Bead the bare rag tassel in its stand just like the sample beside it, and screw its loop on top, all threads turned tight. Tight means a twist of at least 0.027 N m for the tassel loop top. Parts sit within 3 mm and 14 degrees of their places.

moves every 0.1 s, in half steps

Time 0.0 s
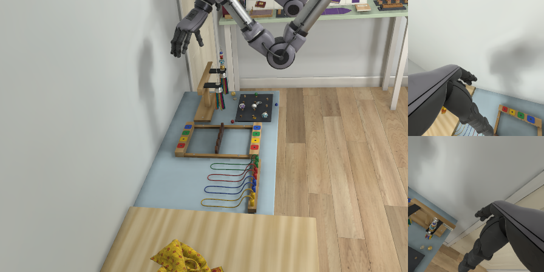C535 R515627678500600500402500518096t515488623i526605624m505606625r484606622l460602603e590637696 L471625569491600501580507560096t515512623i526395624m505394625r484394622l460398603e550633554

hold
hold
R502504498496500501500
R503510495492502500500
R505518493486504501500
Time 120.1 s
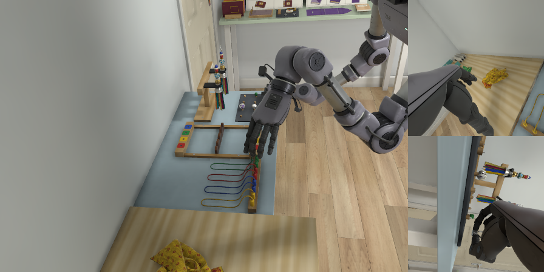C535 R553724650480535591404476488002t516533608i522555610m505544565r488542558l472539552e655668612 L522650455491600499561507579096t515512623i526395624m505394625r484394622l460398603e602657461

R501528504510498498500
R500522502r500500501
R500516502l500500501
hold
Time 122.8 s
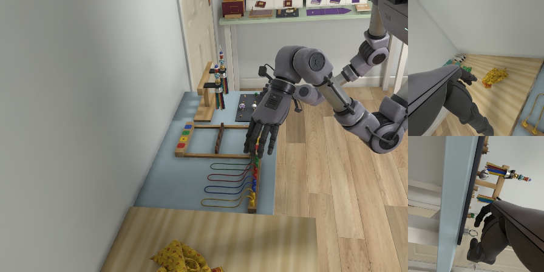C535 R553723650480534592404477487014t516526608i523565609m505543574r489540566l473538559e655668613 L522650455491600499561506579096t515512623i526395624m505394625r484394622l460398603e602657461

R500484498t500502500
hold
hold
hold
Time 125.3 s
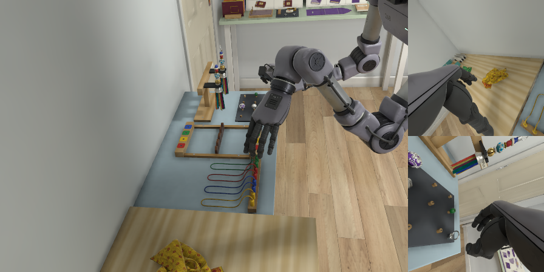C535 R556713649523584550434476571034t515521624i523571626m505570625r489540566l473538559e642671605 L522650455491600499561507579096t515512623i526395624m505394625r484394622l460398603e602657461

R509506504466542523500t500503500i500496500m500497500
R509508504464542525500i500498500
R509506504467540529500t500504499i500497499m500496499
R511506504467538531500t500501500i500499500m500499500
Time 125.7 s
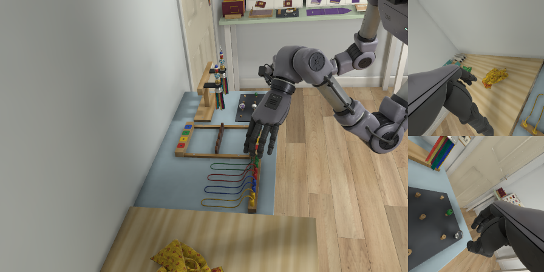C535 R557715649515597520463487592026t515526624i522567625m505566625r489540566l473538559e641670611 L522650455491600499561507579096t515512623i526395624m505394625r484394622l460398603e602657461

R511504504471532528500t500502500i500498500m500499500
R509502502480524522500i500501500m500501500
R506502501487518515500m500501500
Ri500501500
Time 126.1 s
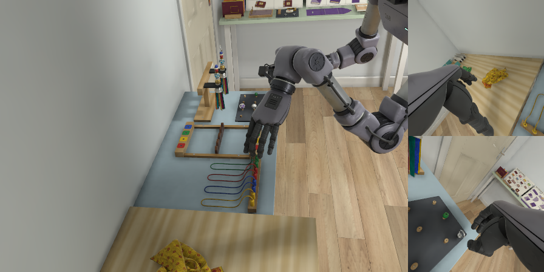C535 R559715648501600503482497598024t515527624i522566625m505566625r489540566l473538559e645667618 L522650455491600499561506579096t515512623i526395624m505394625r484394622l460398603e602657461

hold
hold
hold
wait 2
R494508501500506500500
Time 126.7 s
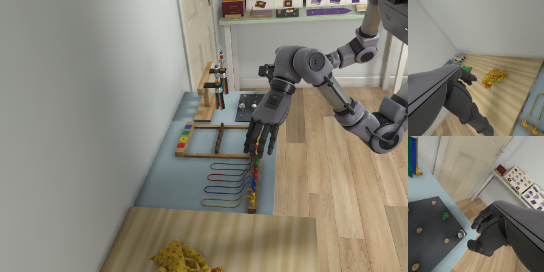C535 R559716648500600501484499599024t515527624i522567625m505566625r489540566l473538559e645667619 L522650455491600499561507579096t515512623i526395624m505394625r484394622l460398603e602657461

R486518503500512500500
R478530502500520502500
R476536501500524502500
R482534499500518500500
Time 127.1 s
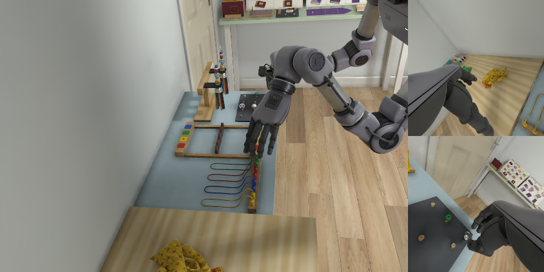C535 R555721649500600501497499600024t515527624i522567625m505566625r489540566l473538559e638669614 L522650455491600499561507579096t515512623i526395624m505394625r484394622l460398603e602657461

R488526500500508500500
R496524501
R498518500
R500510500
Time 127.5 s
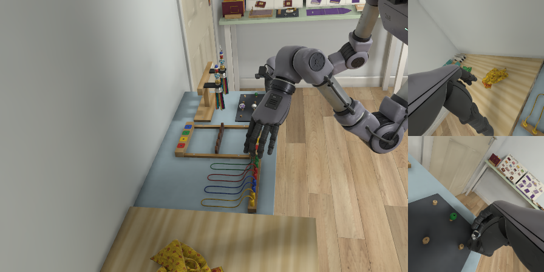C535 R553726649500600501500499600024t515527624i522567625m505566625r489540566l473538559e634669612 L522650455491600499561507579096t515512623i526395624m505394625r484394622l460398603e602657461

hold
hold
Rt501502500i500498500m500499500
Rt501505500i499495500m500496500
Ri499495500
